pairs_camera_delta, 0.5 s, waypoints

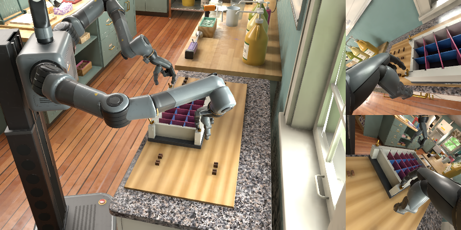R 119 60 1298, -2 84 55, -29 -53 80, 39, tips 17 8 124, 27 85 125, 6 44 75, -13 40 66. L -40 -164 1603, 0 83 55, -96 16 -24, 39, tips 17 -8 123, 27 -84 125, 6 -44 75, -13 -40 67. Base. Camera 874, 0 -84 -55

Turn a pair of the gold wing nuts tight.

R: position x=+3 y=-1 z=+1 rotation rx=+0.0 ry=-0.1 rz=+0.0 thumb thumb_x=+0 thumb_y=+1 thumb_z=+0 index index_x=+0 index_y=+0 index_z=+0 middle middle_x=+0 middle_y=+0 middle_z=+0 ring ring_x=+0 ring_y=-1 ring_z=+0 | L: position x=+1 y=+0 z=+0 rotation rx=+0.0 ry=+0.0 rz=+0.1 grip=-1 thumb thumb_x=+0 thumb_y=+0 thumb_z=+0 index index_x=+0 index_y=+0 index_z=-1 middle middle_x=+0 middle_y=+0 middle_z=+0 ring ring_x=+0 ring_y=+0 ring_z=+0 | base forward=+0 left=+0 turn_left=+0.0
